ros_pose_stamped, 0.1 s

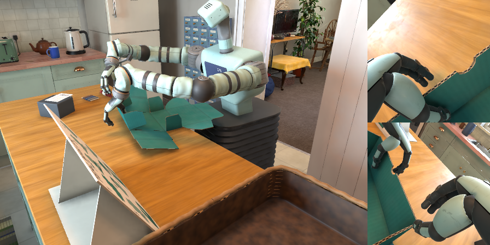R 618 -115 139, -8 22 -97, 86 51 4, 21, tips 13 24 103, 17 56 105, 4 58 104. L 648 46 65, -31 -19 -93, -95 12 30, 49, tips 12 -8 104, 18 -70 105, 3 -69 105. Base. Camera 912 1093 522, -44 -80 -41, -88 48 -1
right_pose: {position: {x: 0.6184, y: -0.1151, z: 0.1391}, orientation: {x: -0.489, y: -0.864, z: -0.076, w: 0.091}}
right_gripper: {position: 0.0209}
right_thumb: {thumb_x: 0.0133, thumb_y: 0.0239, thumb_z: 0.1031}
right_index: {index_x: 0.0173, index_y: 0.0563, index_z: 0.1045}
right_middle: {middle_x: 0.0035, middle_y: 0.0585, middle_z: 0.1045}
left_pose: {position: {x: 0.6484, y: 0.0463, z: 0.0655}, orientation: {x: 0.664, y: -0.724, z: -0.038, w: 0.182}}
left_gripper: {position: 0.0485}
left_thumb: {thumb_x: 0.0123, thumb_y: -0.0079, thumb_z: 0.1042}
left_index: {index_x: 0.0182, index_y: -0.0696, index_z: 0.1055}
left_middle: {middle_x: 0.0033, middle_y: -0.0685, middle_z: 0.1053}
base: {forward: 0.0000, left: 0.0000, turn_left: 0.000}

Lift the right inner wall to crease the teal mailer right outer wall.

right_pose: {position: {x: 0.6241, y: -0.0991, z: 0.1341}, orientation: {x: -0.552, y: -0.825, z: -0.056, w: 0.113}}
right_gripper: {position: 0.0296}
right_thumb: {thumb_x: 0.0131, thumb_y: 0.0179, thumb_z: 0.1042}
right_index: {index_x: 0.0173, index_y: 0.0603, index_z: 0.1053}
right_middle: {middle_x: 0.0035, middle_y: 0.0607, middle_z: 0.1051}
left_pose: {position: {x: 0.6528, y: 0.0470, z: 0.1018}, orientation: {x: 0.662, y: -0.728, z: -0.027, w: 0.174}}
left_gripper: {position: 0.0507}
left_thumb: {thumb_x: 0.0123, thumb_y: -0.0077, thumb_z: 0.1042}
left_index: {index_x: 0.0181, index_y: -0.0708, index_z: 0.1055}
left_middle: {middle_x: 0.0034, middle_y: -0.0703, middle_z: 0.1054}
